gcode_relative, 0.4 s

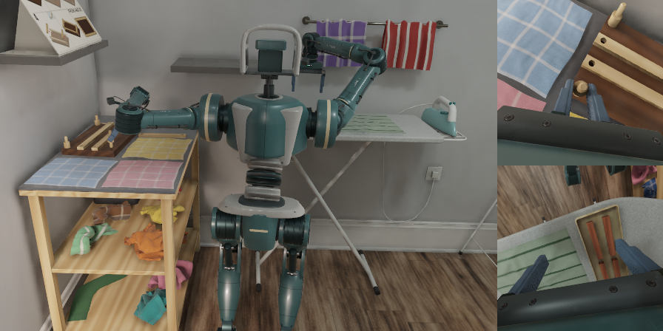R 389 -150 251, 0 0 -100, 0 100 0, 110. L 90 631 80, -20 56 -81, 95 32 -1, 22. Base. Camera -1487 -74 660, 92 8 -39, 10 -99 3

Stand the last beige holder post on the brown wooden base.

T2 G91 G1 X-0.4 Y1.8 Z-7.2 A0.0 B0.0 C0.0 S11.3
